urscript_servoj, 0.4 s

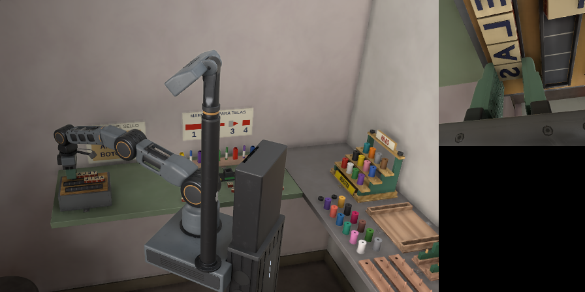R joints 1 67 37 1 77 139, 697 -7 99, -1 1 -100, -65 76 1, 23. Torso joints 526. Base. Camera -564 1139 1095, 39 -79 -47, -89 -45 3
servoj([0.0134, 1.1651, 0.6413, 0.0104, 1.3400, 2.4178])
rq_move(192)
set_torso([0.526])
set_base([0.000, 0.000, 0.0000])

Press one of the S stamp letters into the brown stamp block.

servoj([0.0136, 1.1718, 0.6351, 0.0110, 1.3398, 2.4176])
rq_move(152)
